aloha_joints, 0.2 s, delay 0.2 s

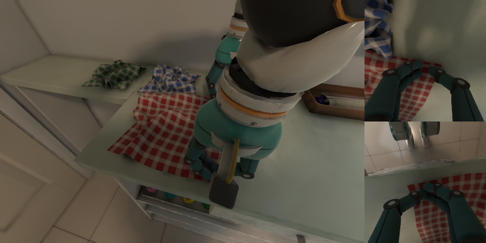R joints 92 31 -100 116 74 -62 23, 301 -2 816, 2 7 -100, 9 99 7, 0, tips 0 -4 139, 12 4 142, -12 4 142. L joints 95 13 -101 49 -75 70 -19, 530 -4 817, -2 7 -100, 32 -94 -7, 11, tips 0 14 144, 12 -13 146, -12 -14 146. Torso joints 486. Base. Head 15 46. Camera 186 21 1043, 67 18 -72, 26 -97 0
[1.653, 0.223, -1.770, 0.849, -1.311, 1.225, -0.326, 0.08, 0.000, 0.014, 0.144, 0.012, -0.013, 0.146, -0.012, -0.014, 0.146, 1.603, 0.548, -1.742, 2.026, 1.287, -1.090, 0.397, 0.00, 0.000, -0.004, 0.139, 0.012, 0.004, 0.142, -0.012, 0.004, 0.142, 0.486, 0.000, 0.000, 0.000, 0.261, 0.801]

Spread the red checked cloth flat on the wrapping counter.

[1.647, 0.188, -1.770, 0.789, -1.304, 1.250, -0.350, 0.00, 0.000, -0.007, 0.134, 0.012, 0.005, 0.138, -0.012, 0.005, 0.139, 1.592, 0.572, -1.743, 2.045, 1.264, -1.073, 0.405, 0.04, 0.000, -0.012, 0.145, 0.012, 0.010, 0.146, -0.012, 0.011, 0.146, 0.486, 0.000, 0.000, 0.000, 0.261, 0.801]
